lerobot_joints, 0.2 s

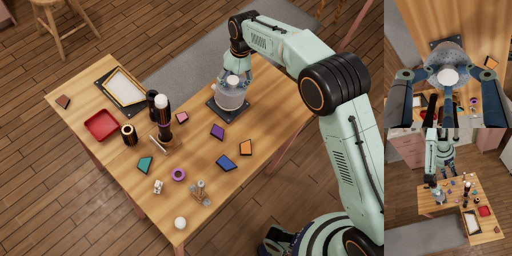R joints 35 42 73 5 59 -156, 490 -351 162, 0 0 -100, -48 88 0, 44, tips 0 -30 146, 25 16 146, -26 16 146. Torso joints 290. Base. Camera 299 296 1084, 21 -40 -89, -87 -50 2
{"j1.pos": 35.3, "j2.pos": 42.4, "j3.pos": 73.0, "j4.pos": 4.9, "j5.pos": 58.9, "j6.pos": -156.5, "grip.pos": 31, "thumb_x.pos": 0.0, "thumb_y.pos": -30.0, "thumb_z.pos": 145.6, "index_x.pos": 25.4, "index_y.pos": 15.6, "index_z.pos": 145.9, "middle_x.pos": -25.8, "middle_y.pos": 15.7, "middle_z.pos": 146.1, "t1.pos": 290.2, "forward.pos": 0.0, "left.pos": 0.0, "turn_left.pos": 0.0}

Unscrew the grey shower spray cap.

{"j1.pos": 35.2, "j2.pos": 42.4, "j3.pos": 73.1, "j4.pos": 4.8, "j5.pos": 58.8, "j6.pos": -132.0, "grip.pos": 33, "thumb_x.pos": 0.0, "thumb_y.pos": -31.2, "thumb_z.pos": 145.7, "index_x.pos": 26.5, "index_y.pos": 16.5, "index_z.pos": 145.9, "middle_x.pos": -27.6, "middle_y.pos": 16.7, "middle_z.pos": 146.2, "t1.pos": 290.2, "forward.pos": 0.0, "left.pos": 0.2, "turn_left.pos": 0.0}
